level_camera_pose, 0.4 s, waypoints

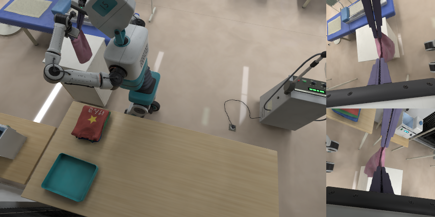R -558 905 1079, -43 86 -29, -90 -37 23, 3. L -584 906 987, -24 86 45, 90 37 -22, 2. Base. Camera 2100, 2 89 46, 100 -2 0
R360726520457586471410463523003 L354726497476586545590537478002 B500500500

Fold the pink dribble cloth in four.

R361726520457585471410463523000 L354726497476586545590537478000 B559500500
